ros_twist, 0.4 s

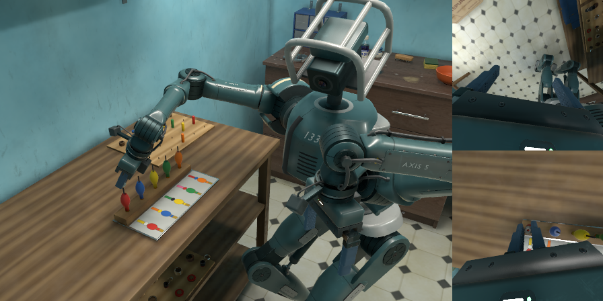R 597 -156 139, 43 -26 -87, -52 -85 -1, 15. L 270 379 281, 0 0 -100, 0 -100 0, 110. Base. Camera 611 828 822, -27 -80 -53, -94 33 -2

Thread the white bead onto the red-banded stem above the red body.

right_twist: {linear: {x: 0.003, y: -0.002, z: -0.026}, angular: {x: 0.00, y: 0.00, z: 0.00}}
right_gripper: {position: 0.000}
left_twist: {linear: {x: 0.000, y: 0.000, z: 0.000}, angular: {x: 0.00, y: 0.00, z: 0.00}}
left_gripper: {position: 0.110}
cmd_vel: {linear: {x: 0.000, y: 0.000}, angular: {z: 0.000}}
